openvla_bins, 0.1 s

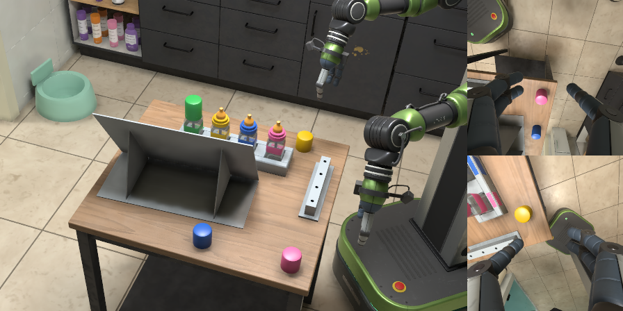R 273 -199 1871, -4 74 68, 52 -56 65, 65, tips 0 -42 145, 12 41 146, -12 40 146. L 299 164 1465, -5 74 67, -26 64 -72, 65, tips 0 42 145, 12 -41 146, -12 -41 146. Base. Camera 1299, 4 -74 -68

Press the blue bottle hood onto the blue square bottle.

128 128 128 128 128 128 132 128 128 128 128 128 128 128 128 128 128 128 128 128 128 128 133 128 128 128 128 128 128 128 128 128 136 147 116
